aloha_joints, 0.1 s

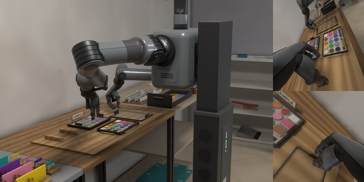R joints 24 43 -31 96 38 -77 32, 578 -261 60, -30 -2 -95, 95 4 -30, 16, tips 17 30 124, 25 63 124, 6 63 124, -13 40 67. L joints 46 88 -74 139 65 -30 7, 424 149 134, 0 0 -100, -48 88 -1, 47, tips 17 -4 124, 27 -89 125, 6 -44 75, -13 -40 67. Torso joints 670. Base. Camera -609 1495 611, 50 -84 -21, -86 -51 -1
[0.807, 1.544, -1.291, 2.420, 1.126, -0.530, 0.119, 0.48, 0.017, -0.004, 0.124, 0.027, -0.089, 0.125, 0.006, -0.044, 0.075, -0.013, -0.040, 0.067, 0.411, 0.752, -0.546, 1.682, 0.669, -1.347, 0.556, 0.17, 0.017, 0.030, 0.124, 0.025, 0.063, 0.124, 0.006, 0.063, 0.124, -0.013, 0.040, 0.067, 0.670, 0.000, 0.000, 0.000]

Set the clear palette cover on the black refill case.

[0.725, 1.585, -1.256, 2.422, 0.951, -0.512, 0.346, 0.49, 0.017, -0.003, 0.124, 0.028, -0.089, 0.125, 0.006, -0.044, 0.075, -0.013, -0.040, 0.067, 0.411, 0.752, -0.547, 1.683, 0.669, -1.347, 0.557, 0.17, 0.017, 0.031, 0.124, 0.025, 0.063, 0.124, 0.006, 0.063, 0.124, -0.013, 0.040, 0.066, 0.670, 0.000, 0.000, 0.000]
